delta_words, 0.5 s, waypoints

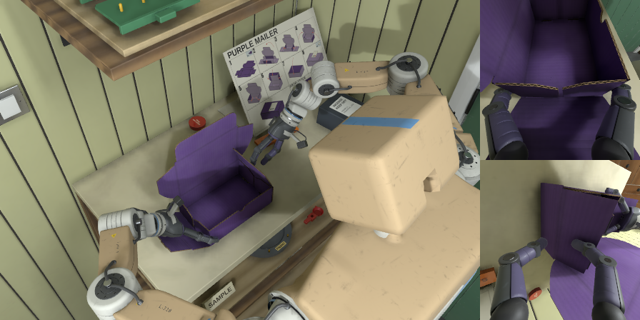R 54 947 860, -53 80 -30, -56 -59 -58, 39, tips 0 -29 146, 0 27 146. L -123 1024 706, 58 63 51, 66 0 -75, 126, tips 0 82 140, 0 -80 141. Base. Camera 1053, 0 74 67, 100 0 0

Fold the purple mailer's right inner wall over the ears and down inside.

R left 17 down 24 near 22 tipaway 2 cw 1 tipright 2 open 4t500501500i500504501 L right 1 down 4 away 1 tipaway 0t500487505i500521507 B500500500
